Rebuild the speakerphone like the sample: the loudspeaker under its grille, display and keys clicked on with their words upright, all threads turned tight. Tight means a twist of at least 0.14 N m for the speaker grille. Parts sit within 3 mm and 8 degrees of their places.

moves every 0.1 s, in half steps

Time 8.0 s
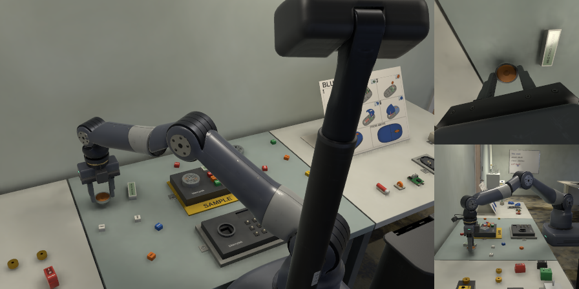C532 R420710494501600500589499546048e490626453

R558436482
R586446471
R605470463
R615488460
R616496462
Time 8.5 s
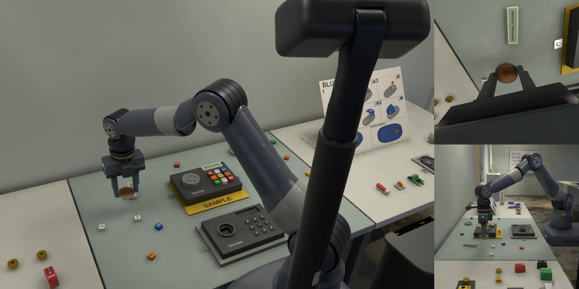C532 R443699487500600500589500546048e506601446

R618498460
R618498460
R618500460
R618500460
R616498462
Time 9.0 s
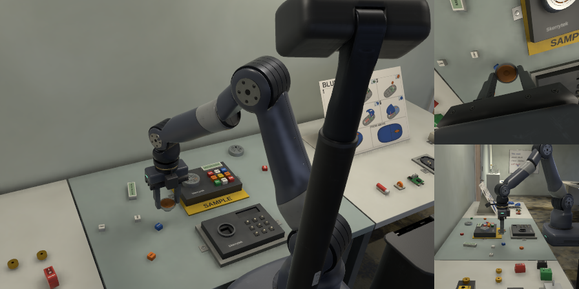C532 R474700476500600500589500546048e526585438

R614498462
R615498460
R615500460
R608500463
R596502468500500500500
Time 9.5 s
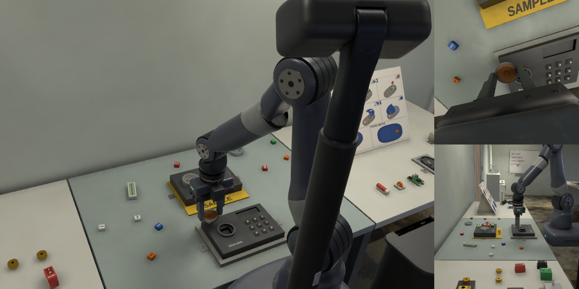C532 R502699466500600500589500546048e544576428

R567510479
R534518489
R512514497498500499500
R503504500
hold
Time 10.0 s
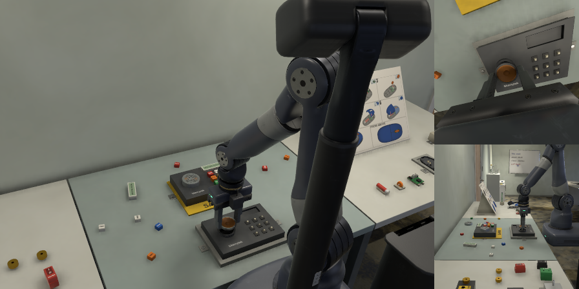C532 R514702462500600500589500546048e548575426

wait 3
R500500500
hold
hold
R502500501
hold
R500500500
R498504499
R500510497
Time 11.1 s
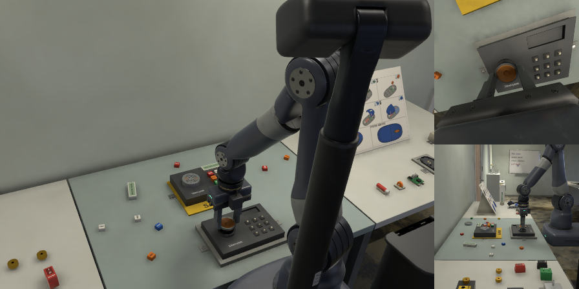C532 R514703462500600500589500546048e548575427

R500512497
R501510498
hold
hold
hold
R500504500
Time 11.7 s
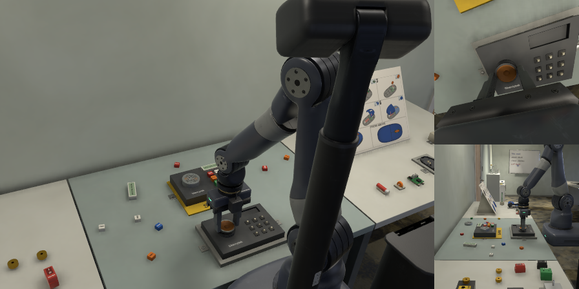C532 R514705462500600500589500546048e546576428

R500508500
R502508501
R503504500500500500510
R503502500500500500508
hold
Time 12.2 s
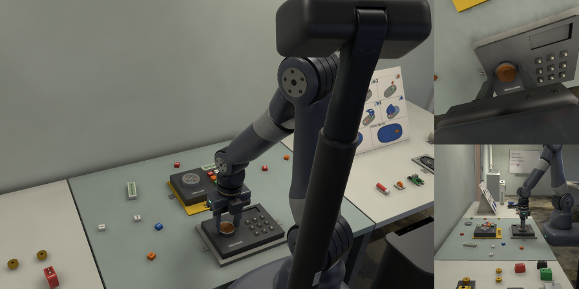C532 R514707462500600500589500546056e545576429

hold
R500498500
R502486501500498500500
R503472510500494500520
R504472544500486500500
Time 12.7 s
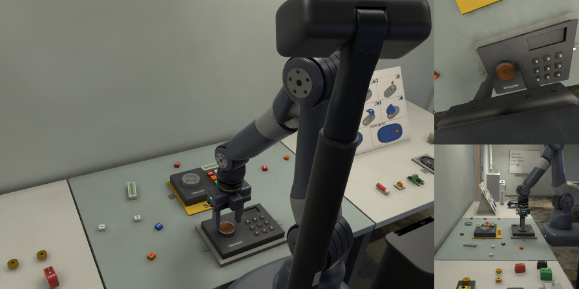C532 R514704463500600500588500548058e547576427

R508482580500476500500
R511494605500468500500
R513498617500464500500
R512500621500464500500
R512500618502464501500
